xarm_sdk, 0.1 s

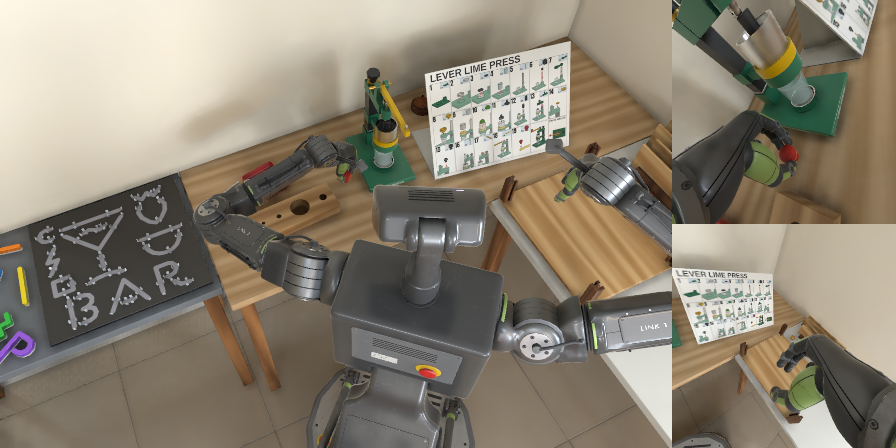R 341 -231 361, 9 24 -97, 94 -34 1, 30, tips 15 24 124, 24 70 125, 7 69 125, -10 41 66, -22 39 60. L 493 284 53, 0 -1 -100, -99 13 0, 22, tips 15 -28 124, 24 -64 125, 7 -65 125, -10 -40 61, -21 -40 56. Base. Camera -470 -24 1309, 53 19 -83, 30 -95 -3
right.set_servo_cartesian([341.1, -230.7, 361.3, 179.6, -14.8, 70.1])
right.set_gripper_position(267)
right.move_thumb(15.2, 24.3, 124.2)
right.move_index(23.6, 69.5, 125.5)
right.move_middle(6.5, 69.4, 124.8)
right.move_ring(-10.0, 40.6, 65.8)
right.move_little(-21.6, 38.7, 59.7)
left.set_servo_cartesian([492.6, 283.6, 52.9, -180.0, -0.5, -97.4])
left.set_gripper_position(197)
left.move_thumb(15.4, -27.5, 123.9)
left.move_index(24.1, -64.0, 124.9)
left.move_middle(6.5, -65.4, 124.8)
left.move_ring(-9.7, -40.2, 61.2)
left.move_little(-21.1, -39.8, 55.5)
base.move(0.0, 0.0, 0.0)

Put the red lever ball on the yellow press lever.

right.set_servo_cartesian([340.9, -231.0, 361.3, 179.6, -14.8, 70.1])
right.set_gripper_position(263)
right.move_thumb(15.2, 23.7, 124.2)
right.move_index(23.6, 69.9, 125.2)
right.move_middle(6.5, 69.5, 124.8)
right.move_ring(-10.1, 41.0, 65.7)
right.move_little(-21.3, 38.7, 59.7)
left.set_servo_cartesian([478.5, 272.1, 92.9, -180.0, -0.5, -98.9])
left.set_gripper_position(65)
left.move_thumb(16.4, -40.5, 120.7)
left.move_index(23.2, -58.4, 123.2)
left.move_middle(6.4, -59.5, 122.9)
left.move_ring(-9.7, -40.2, 58.2)
left.move_little(-21.1, -40.8, 53.5)
